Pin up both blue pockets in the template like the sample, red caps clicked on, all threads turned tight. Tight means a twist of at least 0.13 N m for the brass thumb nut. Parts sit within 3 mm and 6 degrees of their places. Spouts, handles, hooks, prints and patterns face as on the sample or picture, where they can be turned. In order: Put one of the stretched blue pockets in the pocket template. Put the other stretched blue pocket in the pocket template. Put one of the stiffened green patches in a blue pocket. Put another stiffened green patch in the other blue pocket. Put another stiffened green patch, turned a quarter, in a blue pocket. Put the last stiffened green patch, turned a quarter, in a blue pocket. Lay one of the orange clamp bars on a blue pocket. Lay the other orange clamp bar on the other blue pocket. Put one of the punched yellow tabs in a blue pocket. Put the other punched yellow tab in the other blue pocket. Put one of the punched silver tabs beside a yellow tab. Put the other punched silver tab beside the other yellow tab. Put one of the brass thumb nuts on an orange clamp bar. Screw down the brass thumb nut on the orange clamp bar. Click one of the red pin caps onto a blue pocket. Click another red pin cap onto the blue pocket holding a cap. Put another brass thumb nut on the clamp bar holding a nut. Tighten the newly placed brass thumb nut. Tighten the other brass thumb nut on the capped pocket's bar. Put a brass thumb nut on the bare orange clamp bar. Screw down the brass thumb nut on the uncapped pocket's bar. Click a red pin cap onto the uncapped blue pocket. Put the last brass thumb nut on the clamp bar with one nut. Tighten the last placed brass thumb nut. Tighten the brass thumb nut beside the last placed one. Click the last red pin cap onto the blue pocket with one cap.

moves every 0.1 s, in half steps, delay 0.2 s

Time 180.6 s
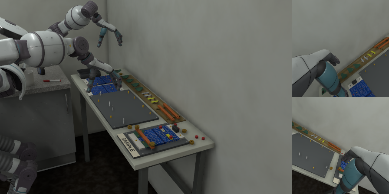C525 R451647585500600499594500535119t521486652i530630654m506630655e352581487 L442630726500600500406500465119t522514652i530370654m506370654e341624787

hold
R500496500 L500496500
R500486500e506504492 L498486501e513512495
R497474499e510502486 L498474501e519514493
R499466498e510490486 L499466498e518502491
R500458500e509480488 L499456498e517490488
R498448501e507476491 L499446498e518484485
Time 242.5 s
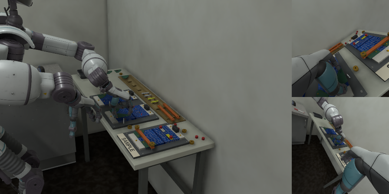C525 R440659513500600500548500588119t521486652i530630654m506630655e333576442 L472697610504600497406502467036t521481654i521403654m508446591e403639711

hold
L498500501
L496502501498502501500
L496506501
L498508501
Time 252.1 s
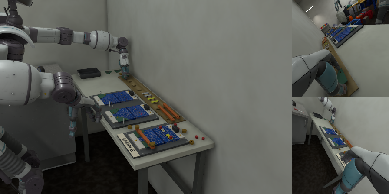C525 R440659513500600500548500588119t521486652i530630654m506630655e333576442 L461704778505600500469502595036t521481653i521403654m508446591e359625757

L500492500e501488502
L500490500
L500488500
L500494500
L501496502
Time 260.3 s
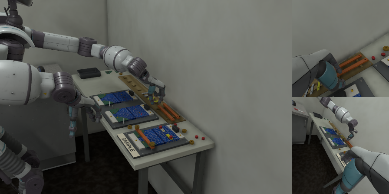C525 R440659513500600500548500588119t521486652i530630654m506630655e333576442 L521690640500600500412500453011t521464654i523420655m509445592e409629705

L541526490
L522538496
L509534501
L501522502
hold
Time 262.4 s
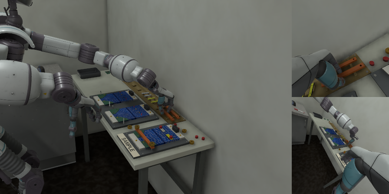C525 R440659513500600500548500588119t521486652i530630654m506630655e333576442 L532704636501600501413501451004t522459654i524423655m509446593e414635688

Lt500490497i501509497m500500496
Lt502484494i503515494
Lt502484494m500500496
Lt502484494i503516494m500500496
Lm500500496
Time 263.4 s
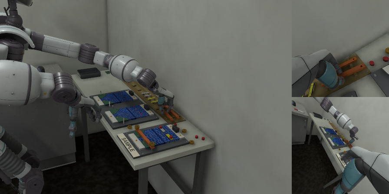C525 R440659513500600500548500588119t521486652i530630654m506630655e333576442 L532704636501600501413501451000t521456653i525426654m509445584e414635688

L487440507e500470530
L469432513m500499498e491472548
L445442524e478480569
L423470534e467494582
L414490539e458504585
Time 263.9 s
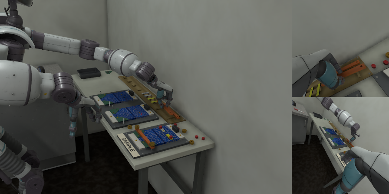C525 R440659512500600500548500588119t521486652i530630654m506630655e333576442 L529693637501600501413502451000t521456653i525426654m509445579e414629694

L412496539499498503500e456506579
L410500538e453508576
L410502538e451508572
L410500538e450506569
L410502540501498502500e449506565
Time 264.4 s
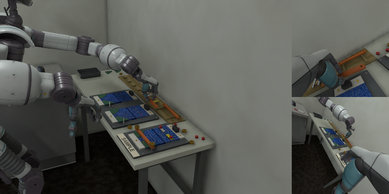C525 R440659513500600500548500588119t521486652i530630654m506630655e333576442 L507689646502600501413502450000t521456653i525426654m509444579e403630716

L410502540e448504563
L410502538e445504560
L410502538499498503500e444502558
L410502538e441500555
L410502540e438502554
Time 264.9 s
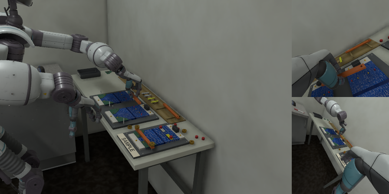C525 R440659513500600500548500588119t521486652i530630654m506630655e333576442 L482689656502600501414502449000t521456653i525426654m509444579e388631734

L412500539501498502500e437500550
L410504538e436500548
L410500538t503484495e432498547
L411502538e431498545
L417502536501498502500e432496541
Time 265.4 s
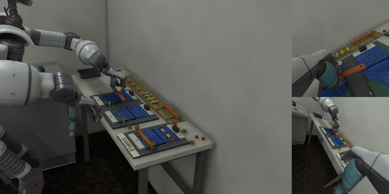C525 R440659513500600500548500588119t521486652i530630654m506630655e333576442 L458689666502600501415502448000t521456653i525426654m509444579e371631748

L430510531e441500531
L449516522e455504522
L472528512e474512509
L493530505e490512501
L500520500
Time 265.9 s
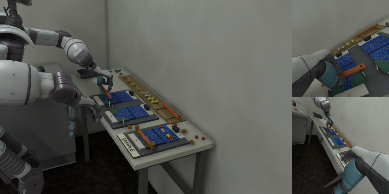C525 R440659513500600500548500588119t521486652i530630654m506630655e333576442 L438690675502600501415502447000t522456653i525426654m509444579e354632758

hold
L500500500
hold
hold
L500500500500498500500
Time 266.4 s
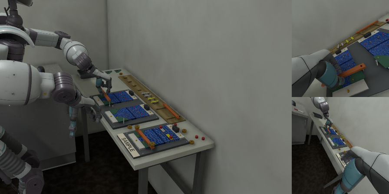C525 R440659513500600500548500588119t521486652i530630654m506630655e333576442 L437695675501600501415501447000t522456653i525426654m509444579e352633758

L500500500502496499500
L501500502501496497500
L501502502501496497500
L501504502
L500506500
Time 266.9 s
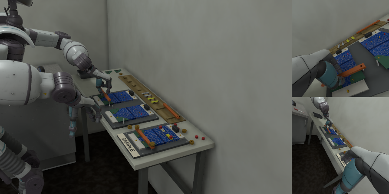C525 R440659513500600500548500588119t521486652i530630654m506630655e333576442 L437695675502600502416502445000t522456653i525426654m509444579e353634757

L500510500
L500510500
L500506500
hold
hold
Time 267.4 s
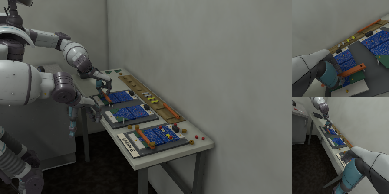C525 R440659513500600500548500588119t521486652i530630654m506630655e333576442 L437697676502600502417503444000t522456653i525426654m509444579e353635757

hold
L500508500
L500516500
L500518500t504484495
L500514500t503488496i501512496
L500510500t501496499i500504499
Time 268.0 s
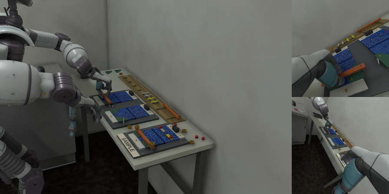C525 R440659513500600500548500588119t521486652i530630654m506630655e333576442 L437699676502600502417503444000t522456653i525426654m509444579e352636757

Lt499500500i500499500
Lt500501500
hold
L498502501t500502500i500500499
Lt500504500i500498500
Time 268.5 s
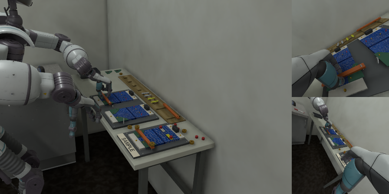C525 R440659513500600500548500588119t521486652i530630654m506630655e333576442 L437701675502600502417503444002t522457653i524423655m509444579e352638756

Lt500510500i499494500m500501504
Lt500511500i499493500m500501508
Lt500511501i499496500m500502509
L500498500t499508501m500500508
L502480499i499501501m500500506e507484502
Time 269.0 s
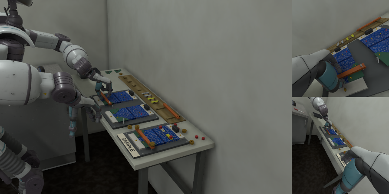C525 R440659513500600500548500588119t521486652i530630654m506630655e333576442 L437701676502600502417503444013t522465652i524417654m509446585e352638756

L506462498t500501500m500500503e513476502
L528450490t500497500i500501500m500500502e532476493
L555454481502502499500t500496500m500499501e550482480
L577470473e563488469
L591490470501502497500t500498500e567496462
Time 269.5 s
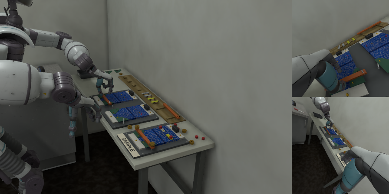C525 R440659513500600500548500588119t521486652i530630654m506630655e333576442 L441693674503600502417503444017t521469653i523418655m509446592e355634756

L595500469e568502457
L595500469501504497500e565502456
L594498467501504496500e562500453
L594498467e559498452
L595500469501502496500e559498450
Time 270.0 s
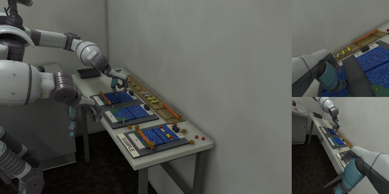C525 R440659513500600500548500588119t521486652i530630654m506630655e333576442 L466690667503600503416505447015t521467653i523418655m509445593e373632746

L595502469501504496500e556500448
L595500469501504496500e553500445
L595498469501504496500e552496443
L595500469502502495500e551496442
L593502469502502495500e550498438
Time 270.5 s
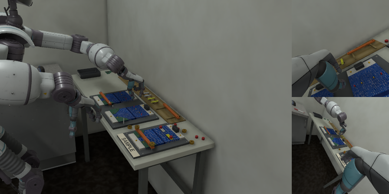C525 R440659513500600500548500588119t521486652i530630654m506630655e333576442 L491690658505600504414506449015t522467653i523418655m509445593e389632732

L595498469501504496500e548496437
L595498469501504496500e546494433
L595502469500502494500e545496429
L593502469500502494500e544494425
L589500471502504495500
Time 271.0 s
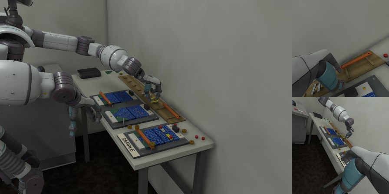C525 R440659513500600500548500588119t521486652i530630654m506630655e333576442 L517690650507600504413509451015t522467653i523418655m509445593e403630714

L584502473
L564514477501502496500
L545526484
L523534494
L509534501
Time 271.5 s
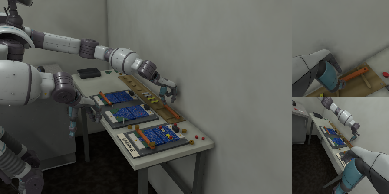C525 R440659512500600500548500588119t521486652i530630654m506630655e333576442 L538692643509599505412510453015t522466653i523418655m509445593e414629694

L501524502
L500508500
hold
hold
L500516500e499502498
L499530498e498508494
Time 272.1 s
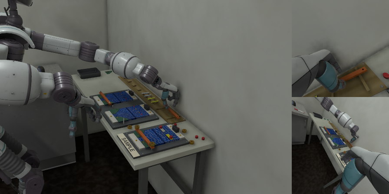C525 R440659513500600500548500588119t521486652i530630654m506630655e333576442 L540697643510599505412512453015t522466653i523418655m509445593e415632689

L499532498e498512494
L500524500
L499514503
hold
hold
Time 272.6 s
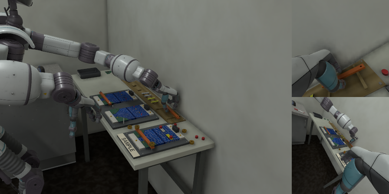C525 R440659513500600500548500588119t521486652i530630654m506630655e333576442 L540703643510599505412512453015t522466653i523418655m509445593e414634688

Lt500499500i500501500
Lt500495500i500505500
Lt500492500i501508500
Lt500490500i501510500
Lt500497499i500504499
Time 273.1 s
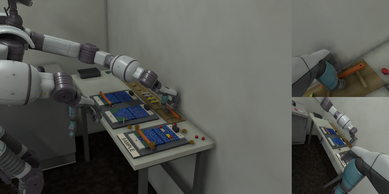C525 R440659513500600500548500588119t521486652i530630654m506630655e333576442 L540704643510599505412512453010t522464653i523420655m509445593e414635688

Lt501494497i501507497m500500497
Lt501488495i502512495m500501496
Lt501486495i502513495m500500496
Lt501486496m500500496
Lm500500496
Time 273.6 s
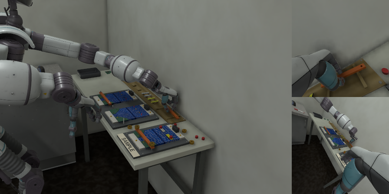C525 R440659513500600500548500588119t521486652i530630654m506630655e333576442 L540704643510599505412512453001t522458652i524427654m509446590e414635688

Lm500500496
Lt502486496m500500496
hold
L500496500i502513496m500500496
L500482500
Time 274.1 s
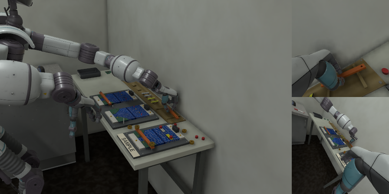C525 R440659513500600500548500588119t521486652i530630654m506630655e333576442 L540704643510599505412512453001t522457652i524427654m509445583e414635688

L497462499
L486442496m500499498
L470432494e496468536
L445444488e489474548
L422468483499498503500e483492553
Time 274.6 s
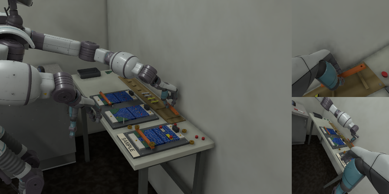C525 R440659513500600500548500588119t521486652i530630654m506630655e333576442 L538695642511599505412512453001t522457652i524427654m509445579e414632691

L410492481e477508550
L408496479501498502500e477508544
L407500478501496502500e477510538
L407502478e480512533
L408502479e481512530
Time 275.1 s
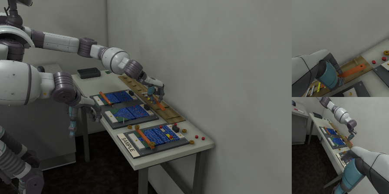C525 R440659513500600500548500588119t521486652i530630654m506630655e333576442 L517688637511599505413512452001t522457652i524427654m509444579e409630704

L405504478501498502500e481512526
L406502480501496502500e482514521
L407502478e485514518
L407504478499498504500e486514515
L407504478499496504500e489516510
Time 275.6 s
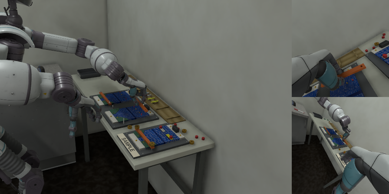C525 R440659513500600500548500588119t521486652i530630654m506630655e333576442 L492688631512599505415513450001t522457652i524427654m509444579e403633712

L410500479501496502500e489516506
L412504480e491518503
L429510485e492516501
L447520489501498504500e493520498
L472528493e496518495
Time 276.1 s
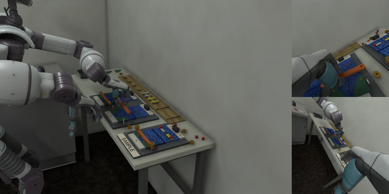C525 R440659513500600500548500588119t521486652i530630654m506630655e333576442 L468689625511599505416512448001t522457652i524427654m509444579e400638716

L490530495e496516495
L499520498e497508497
hold
hold
hold
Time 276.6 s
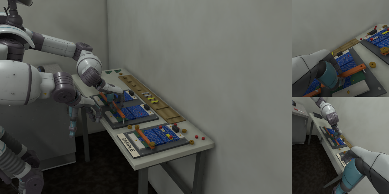C525 R440659513500600500548500588119t521486652i530630654m506630655e333576442 L463695624510599506416511447001t522457652i524427654m509444579e398642715

L501500502496498501500
L503502503494496502500
L501504502
L500504500
L500504500
L500506500
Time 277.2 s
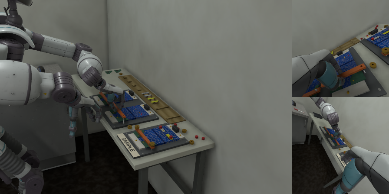C525 R440659513500600500548500588119t521486652i530630654m506630655e333575442 L463695624509600503417509445001t522457652i524427654m509444579e397643716

L500508500
L500508500
L500506500
L500502500
hold
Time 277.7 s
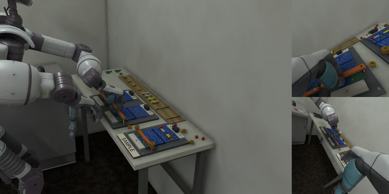C525 R440659513500600500548500588119t521486652i530630654m506630655e333575442 L463697624509600503417509445001t522457652i524427654m509444579e397644715

hold
L500506500
L500514500
L500518500
L500516500t502490497i502510497
Lt501497499i501503499
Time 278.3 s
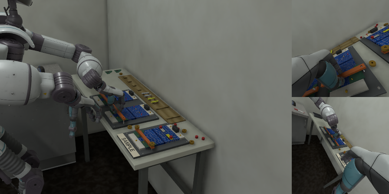C525 R440659513500600500548500588119t521486652i530630654m506630655e333575442 L463699624509600503417509446001t522457652i524427654m509444579e397645715

L500502500t500501500i500499500
hold
Lt500501500
Lt500501500i500500499
Lt500504500i500498500
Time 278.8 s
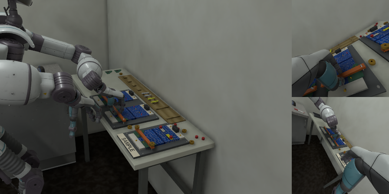C525 R440659513500600500548500588119t521486652i530630654m506630655e333575442 L463701624509600503417509446003t522458652i524425654m509444579e396646715

Lt500506500i499496500
Lt500506500
hold
L500498500t500503501
L500478500e506484504
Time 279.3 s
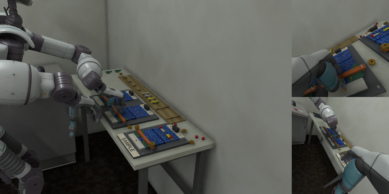C525 R440659513500600500548500588119t521486652i530630654m506630655e333575442 L463701624509600503417509445009t522463652i523421654m509444579e396646715

L500456500m500500501e510474505
L500458500i500499500m500501507e510478503
L500474500i500498500m500500507
L500488500m500503506
Li500498501m500500506
